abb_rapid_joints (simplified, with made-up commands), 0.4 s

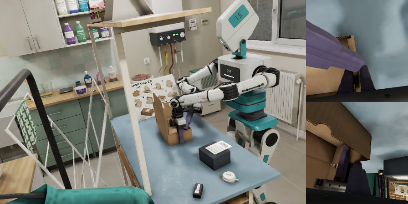R joints 67 24 -83 111 28 -58 55, 522 84 93, 62 52 -58, -65 76 -1, 0. L joints 91 12 -106 61 99 -77 44, 565 82 15, 1 1 -100, 8 100 1, 12. Torso joints 388. Base. Camera 1037 1250 773, -26 -90 -36, -93 33 -15
T_ROB_R: MoveAbsJ [67.2,23.6,-82.8,110.7,27.6,-58.5,54.6], v10, fine, tool0;
T_ROB_R: g_MoveTo 0.0;
T_ROB_L: MoveAbsJ [91.4,11.8,-106.0,61.2,98.6,-77.2,43.6], v10, fine, tool0;
T_ROB_L: g_MoveTo 12.5;
Set_torso [388.4];
Set_base [0.0,0.0,0.0];

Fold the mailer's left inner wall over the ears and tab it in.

T_ROB_R: MoveAbsJ [66.7,22.4,-84.6,106.9,30.6,-58.3,53.1], v80, fine, tool0;
T_ROB_L: MoveAbsJ [92.0,11.9,-105.1,61.0,99.4,-78.6,43.0], v20, fine, tool0;
T_ROB_L: g_MoveTo 13.5;
Set_torso [386.6];
Set_base [0.0,-0.1,0.0];
